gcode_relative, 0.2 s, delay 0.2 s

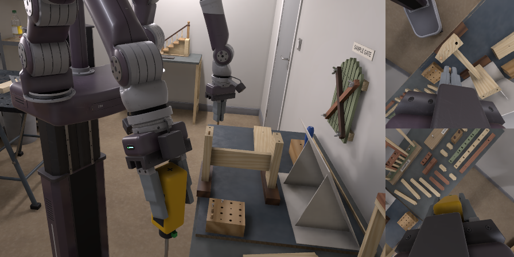R 587 -319 1248, 39 -6 -92, -15 -99 0, 46. L 314 289 1138, 1 0 -100, 42 91 0, 6. Base. Camera 848 -664 1572, -51 76 -41, 81 58 6

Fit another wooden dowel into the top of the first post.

T1 G91 G1 X0.0 Y0.0 Z0.0 A0.0 B0.0 C0.0 S36.3
T2 G91 G1 X-9.6 Y7.0 Z-5.1 A0.3 B0.1 C2.0 S0.0
